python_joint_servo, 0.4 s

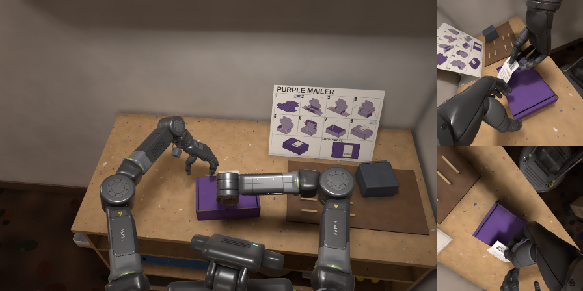R joints 99 18 -96 104 68 -83 -91, 512 -19 154, 89 0 -45, -45 0 -89, 0, tips 15 40 124, 20 51 126, 4 50 124, -13 47 122, -27 49 109. L joints 101 18 -106 48 134 -78 -59, 570 96 149, -19 13 -97, -4 99 14, 66, tips 15 -7 125, 21 -87 125, 4 -87 126, -12 -88 122, -27 -89 109. Torso joints 278. Base. Camera -199 -12 1241, 63 3 -77, -2 -100 -5
right.servo_j([1.724, 0.311, -1.681, 1.818, 1.187, -1.445, -1.594])
right.gripper.move(0.000)
right.move_thumb(0.015, 0.040, 0.124)
right.move_index(0.020, 0.051, 0.126)
right.move_middle(0.004, 0.050, 0.124)
right.move_ring(-0.013, 0.047, 0.122)
right.move_little(-0.027, 0.049, 0.109)
left.servo_j([1.757, 0.307, -1.842, 0.842, 2.342, -1.368, -1.033])
left.gripper.move(0.066)
left.move_thumb(0.015, -0.007, 0.125)
left.move_index(0.021, -0.087, 0.125)
left.move_middle(0.004, -0.087, 0.126)
left.move_ring(-0.012, -0.088, 0.122)
left.move_little(-0.027, -0.089, 0.109)
torso.move(0.278)
base.move(0.000, 0.000, 0.000)

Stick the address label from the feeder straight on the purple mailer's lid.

right.servo_j([1.692, 0.295, -1.704, 1.817, 1.149, -1.443, -1.541])
right.move_thumb(0.016, 0.051, 0.119)
right.move_index(0.020, 0.045, 0.124)
right.move_middle(0.005, 0.046, 0.121)
left.servo_j([1.750, 0.286, -1.837, 0.820, 2.339, -1.369, -1.032])
left.move_thumb(0.015, -0.006, 0.125)
left.move_middle(0.004, -0.088, 0.126)
left.move_ring(-0.012, -0.087, 0.122)
